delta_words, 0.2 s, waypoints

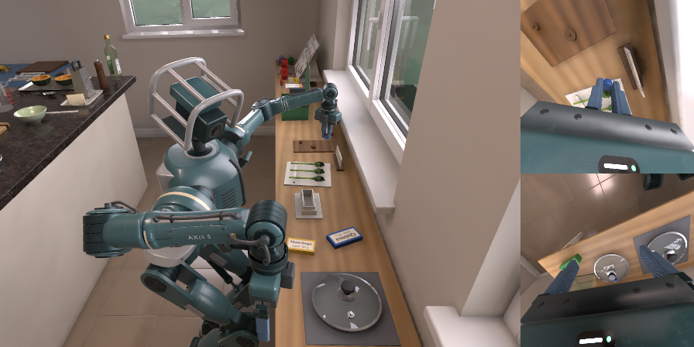R -2 581 430, 0 100 0, 21 0 98, 110. L 277 732 1447, -1 100 0, 75 1 -66, 16. Base. Camera 859, -2 54 84, 100 4 0

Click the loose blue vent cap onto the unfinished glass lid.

R right 0 L right 0 tipaway 0 close 9 B505468499
